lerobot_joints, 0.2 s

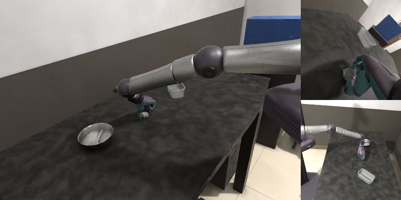R joints -68 95 -22 18 -15 77 109, 450 554 6, 0 0 -100, 80 -60 0, 20, tips 17 22 107, 18 69 108, 6 45 63, -10 43 56, -22 42 51. Torso joints 716. Camera -364 513 537, 88 1 -48, -4 -99 -9
{"j1.pos": -67.9, "j2.pos": 94.8, "j3.pos": -21.6, "j4.pos": 17.9, "j5.pos": -14.6, "j6.pos": 77.5, "j7.pos": 109.1, "grip.pos": 21, "thumb_x.pos": 16.8, "thumb_y.pos": 21.9, "thumb_z.pos": 107.2, "index_x.pos": 17.6, "index_y.pos": 69.3, "index_z.pos": 107.5, "middle_x.pos": 6.3, "middle_y.pos": 45.3, "middle_z.pos": 62.9, "ring_x.pos": -10.0, "ring_y.pos": 42.9, "ring_z.pos": 56.0, "little_x.pos": -22.0, "little_y.pos": 41.8, "little_z.pos": 51.0, "t1.pos": 716.1}

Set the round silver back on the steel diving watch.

{"j1.pos": -68.0, "j2.pos": 94.4, "j3.pos": -21.6, "j4.pos": 18.7, "j5.pos": -14.5, "j6.pos": 77.2, "j7.pos": 109.2, "grip.pos": 28, "thumb_x.pos": 15.3, "thumb_y.pos": 16.3, "thumb_z.pos": 107.2, "index_x.pos": 17.2, "index_y.pos": 75.3, "index_z.pos": 107.5, "middle_x.pos": 6.4, "middle_y.pos": 45.3, "middle_z.pos": 62.8, "ring_x.pos": -10.1, "ring_y.pos": 43.1, "ring_z.pos": 55.8, "little_x.pos": -21.6, "little_y.pos": 41.8, "little_z.pos": 51.2, "t1.pos": 716.1}
